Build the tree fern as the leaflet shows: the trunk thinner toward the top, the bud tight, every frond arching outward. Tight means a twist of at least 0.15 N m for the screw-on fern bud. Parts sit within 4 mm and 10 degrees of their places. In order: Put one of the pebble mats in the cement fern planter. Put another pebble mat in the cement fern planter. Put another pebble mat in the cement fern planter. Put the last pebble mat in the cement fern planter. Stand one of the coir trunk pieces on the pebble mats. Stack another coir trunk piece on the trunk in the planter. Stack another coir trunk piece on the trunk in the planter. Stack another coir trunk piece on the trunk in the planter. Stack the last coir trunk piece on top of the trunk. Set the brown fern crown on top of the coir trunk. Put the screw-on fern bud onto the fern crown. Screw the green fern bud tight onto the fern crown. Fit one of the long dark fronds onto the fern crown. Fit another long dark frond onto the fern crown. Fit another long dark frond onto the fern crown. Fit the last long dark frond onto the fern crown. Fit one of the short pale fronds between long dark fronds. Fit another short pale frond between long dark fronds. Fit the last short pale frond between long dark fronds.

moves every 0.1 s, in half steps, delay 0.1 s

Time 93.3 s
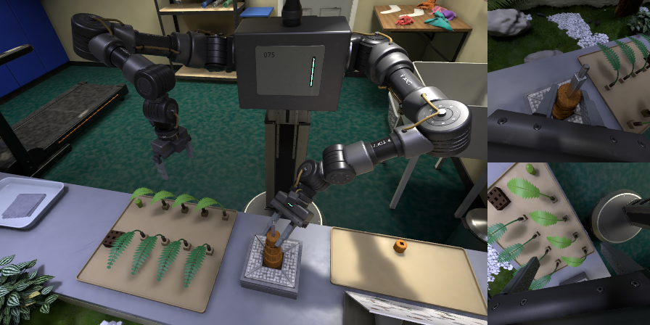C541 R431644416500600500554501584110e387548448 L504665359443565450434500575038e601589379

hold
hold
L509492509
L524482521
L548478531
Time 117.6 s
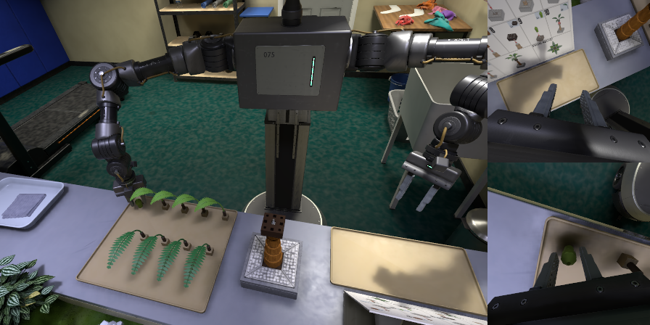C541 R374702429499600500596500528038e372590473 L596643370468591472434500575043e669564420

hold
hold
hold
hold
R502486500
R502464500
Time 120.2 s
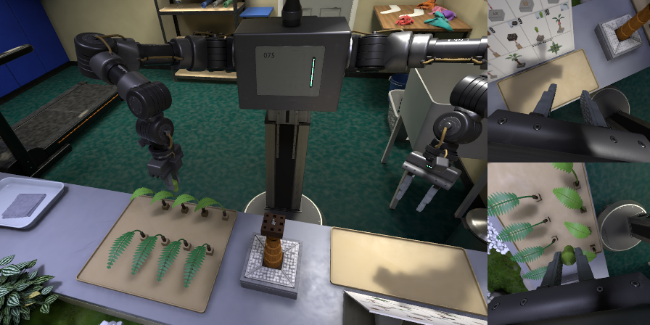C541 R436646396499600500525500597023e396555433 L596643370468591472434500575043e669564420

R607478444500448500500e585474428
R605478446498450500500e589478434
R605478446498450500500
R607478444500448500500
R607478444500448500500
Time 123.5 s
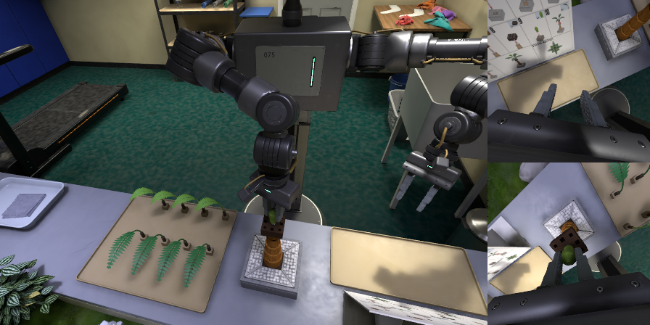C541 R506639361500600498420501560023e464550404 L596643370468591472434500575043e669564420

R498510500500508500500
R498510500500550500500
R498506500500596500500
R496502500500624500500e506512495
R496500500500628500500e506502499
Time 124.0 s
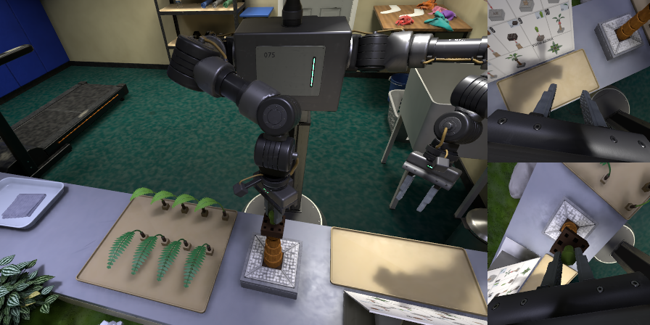C541 R506641361500600499461501592023e463554403 L597643370468591472434500575043e669564421

R496500500500630500500e506502499
R496500502500632500500e504500500
R496500502502632500500e502496502
R496500502500630500500e502500500
R496500502500632500500e498502500
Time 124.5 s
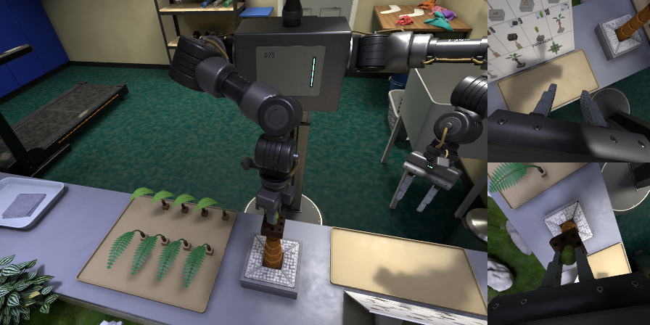C541 R506641361499600500564501577023e464553403 L597643370468591472434500575043e669564421

R496500502502632500500e500502500
R496500502500632500500e500500500
R496500502500630500500e500504498
R496500502500630500500e498500500
R496500502500632500500e496500500
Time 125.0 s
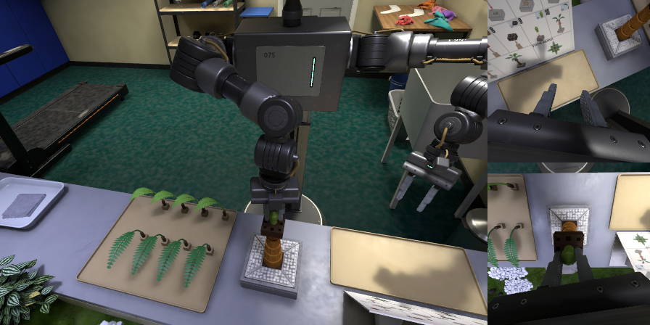C541 R506641361499600501597501477023e464554403 L596643370468591472434500575043e669564421

R496500502500630500500e496500500
R496500502500632500500e494504499
R496500502500632500500e496498500
R498500502500632500500e496500500
R498500502500630500500e496500500
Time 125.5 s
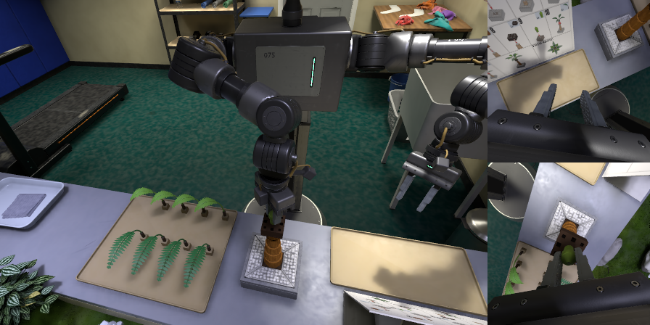C541 R506641361500600501523501403023e464554403 L596643370468591472434500575043e669564421

R498500502500632500500e496498500
R498500502500630500500e498498500
R498500502500630502500e498502500
R496500502500632502500e498500500
R496502502500630500500
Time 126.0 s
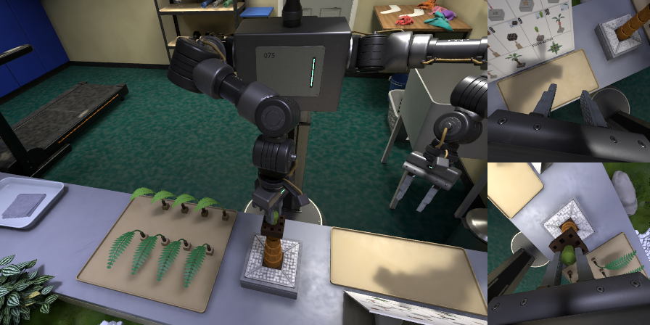C541 R506641361501600500423501436023e463554403 L596643370468591472434500575043e669564421

R496502500500632500500e498504498
R496502500500624502500
R496502500500582502500
R496500500500536500500
hold
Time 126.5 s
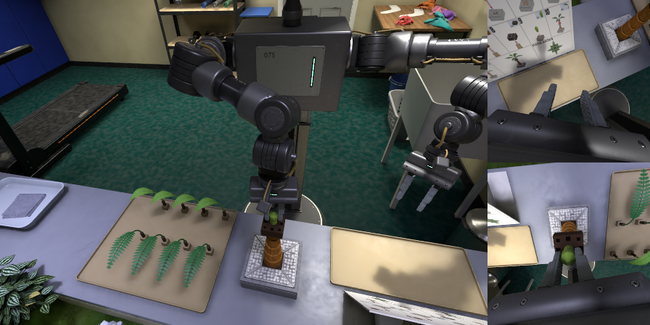C541 R506641361501600499401501511023e462556402 L597643370468591472434500575043e669564421

hold
R496500500500500500510
hold
hold
R500500502
R502500502500490500500
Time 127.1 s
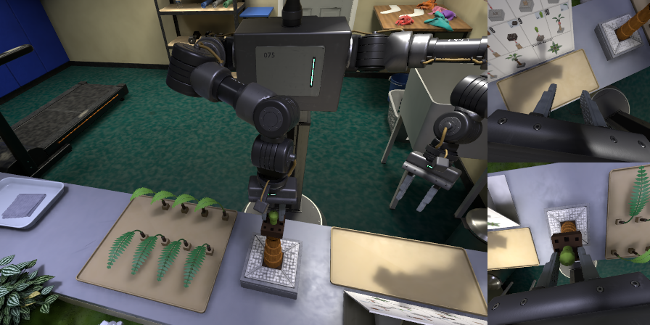C541 R505641361501600499401501512033e462556402 L596643370468591472434500575043e669564420

R502500502500450500500e510484503
R500500500500404502500
R500500500500376500500
R500500500500368500500e513468511
R500500500500368500500
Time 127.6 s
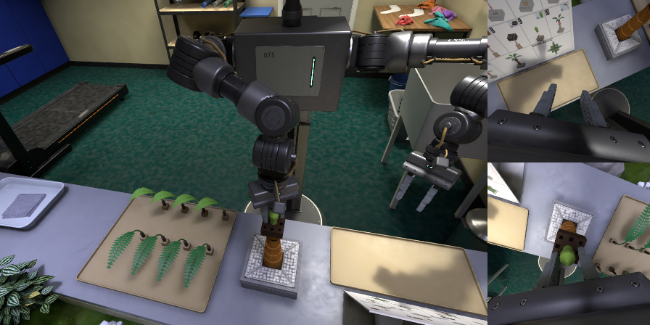C541 R506641361501600500413501450033e464551404 L596643370468591472434500575043e669564420

R498498502500368500500
R500498502500370500500
R498498500500368500500
R500500500500370500500e508492503
R500500500500368500500e502500500
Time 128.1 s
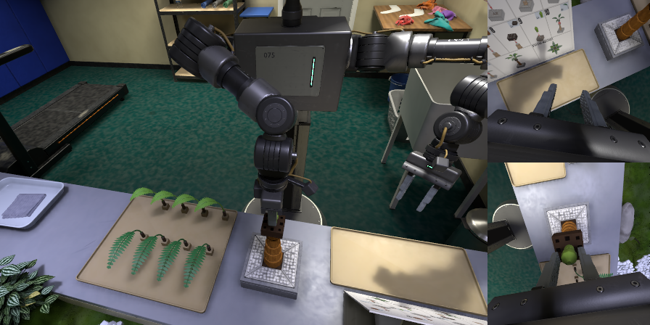C541 R506641361500600501507501400033e468545406 L596643370468591472434500575043e669564421

R500500500500370500500e500504498
R498500498500368500500e500502500
R500500500500368500500e500502500
R500500500500368500500e500498502
R500498500500368500500e500496502
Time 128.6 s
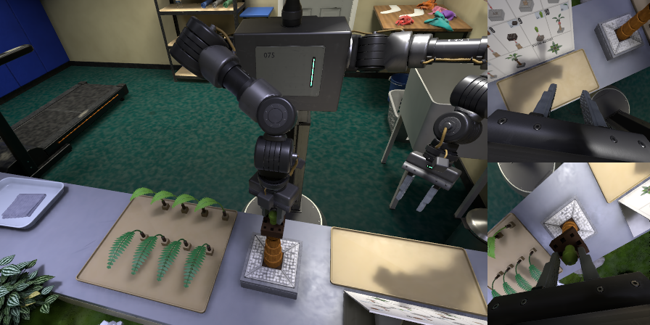C541 R506641361499600501588501452033e468546406 L596643370468591472434500575043e669564421

R500500500500370500500e498500500
R500500500500370500500
R500500500500368500500e498496502
R500498500500368500500e496500500
R500500502500368500500e492504499
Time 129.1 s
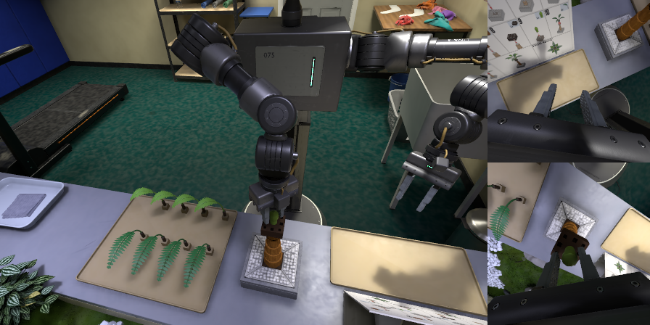C541 R506641361499600500575501566033e468545406 L596643370468591472434500575043e669564420

R498500500500370500500e496500500
R498500500500368500500e498498500
R500500500502370500500e498498500
R500500502502368500500e498500500
R500500502500368500500
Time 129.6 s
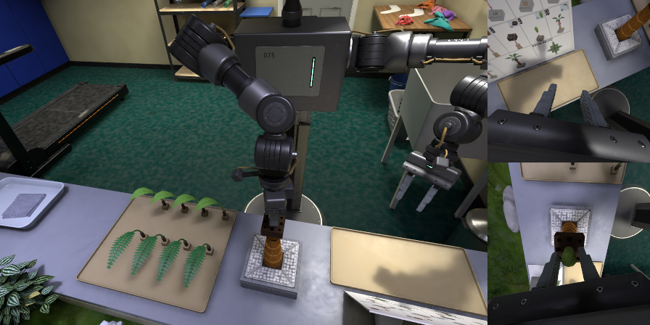C541 R506641361500600499475500597033e468545406 L596643370468591472434500575043e669564420

R500500500500376500500
R500498500500416500500
hold
R500500500500494500500
hold
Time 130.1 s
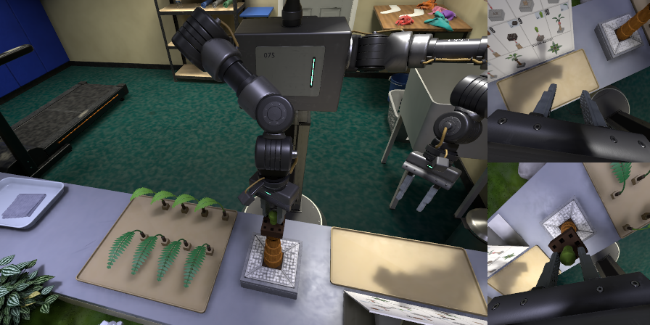C541 R506641361500600500418500557033e469542407 L596643370468591472434500575043e669564421

hold
R498500500500500500467
hold
hold
hold
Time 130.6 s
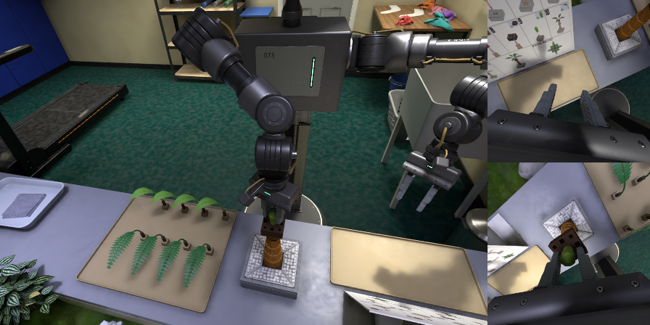C541 R506641361500600500418500557024e470543407 L596643370468591472434500575043e669564421

hold
hold
R498500502500526500500
R498500502500572500500
R498500502500610500500
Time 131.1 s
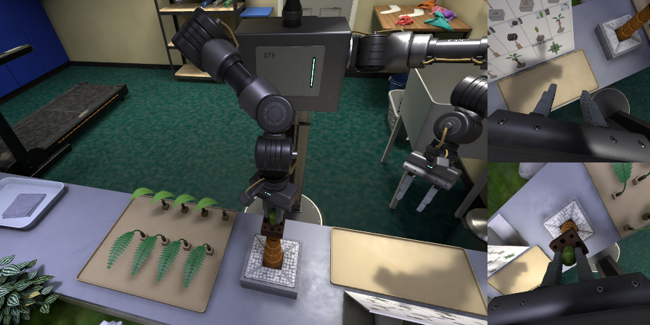C541 R506641361500600499424501565023e469544407 L597643370468591472434500575043e669564421

R498500502500628500500
R498500502500628500500
R498500502500628500500
R498500502500626500500
R498500502500628500500
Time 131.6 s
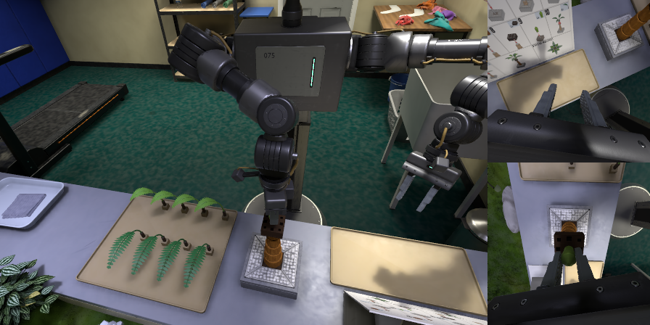C541 R506641361500600499520501598023e465551404 L596643370468591472434500575043e669564421

R498500500500626500500
R498500500500628500500e494514497
R498500500500628500500e500502500
R498500500500628500500e500494502
R496500500500628500500e500498500
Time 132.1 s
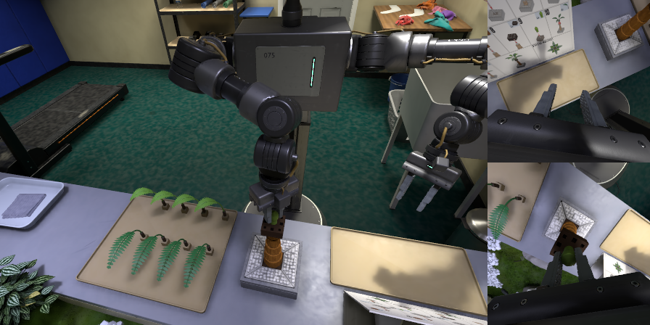C541 R506641361500600500596500529023e464554403 L596643370468591472434500575043e669564421

R496500500500628500500e498498500
R496500500500628500500e500498500
R496500500500628500500e500500500
R496500500500626500500e500504498
R496500500500628500500e500498500
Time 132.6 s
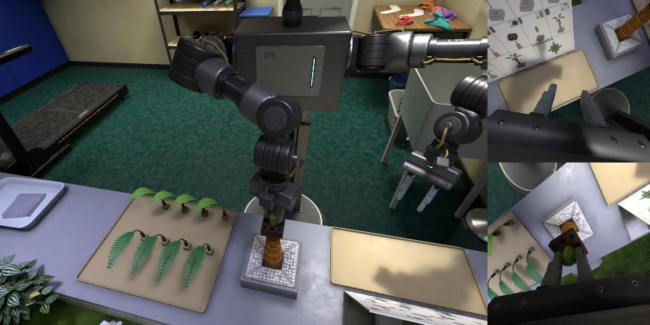C541 R506641361500600501571500429023e464554403 L597643370468591472434500575043e669564421

R496500500500628500500e500496500
R496500500500628500500e498500500
R496500502500628500500e498498500
R496500502500628500500e498504498
R496500502500628500500e498504498 L498498500
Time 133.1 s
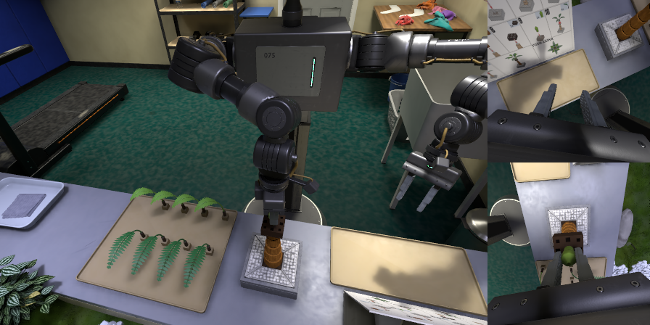C541 R506641361501600500471500404023e463554403 L597643370468591472434500575043e669564421

R496500502500628500500e498504498
R496500502500628500500e498504498
R496500502500628500500e498498500
R496500502502602500500
R496500502502556500500
